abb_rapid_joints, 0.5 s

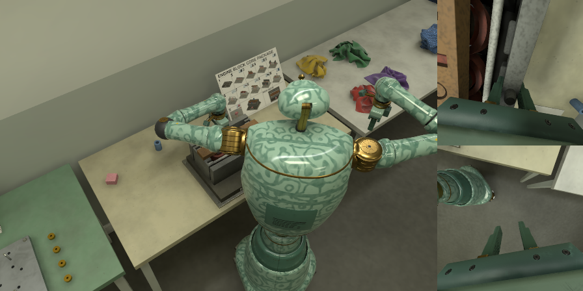R joints 103 76 -79 130 148 -129 32, 347 -327 1107, 1 -1 -100, 93 -36 1, 36. L joints 51 76 -57 123 107 -102 -149, 366 360 931, 1 0 -100, 71 70 0, 28. Torso joints 350. Base. Camera -804 98 2221, 64 15 -76, 18 -98 -4
T_ROB_R: MoveAbsJ [102.9,76.5,-78.7,129.6,148.2,-128.8,32.0], vmax, fine, tool0;
T_ROB_R: g_MoveTo 35.9;
T_ROB_L: MoveAbsJ [50.6,76.4,-57.2,123.2,106.9,-102.4,-149.0], vmax, fine, tool0;
T_ROB_L: g_MoveTo 27.9;
Set_torso [349.7];
Set_base [0.0,0.0,0.0];

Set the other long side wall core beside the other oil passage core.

T_ROB_R: MoveAbsJ [102.9,76.4,-78.7,129.5,148.1,-128.7,32.1], vmax, fine, tool0;
T_ROB_L: MoveAbsJ [50.5,76.3,-57.2,122.7,107.1,-102.3,-149.3], vmax, fine, tool0;
T_ROB_L: g_MoveTo 42.9;
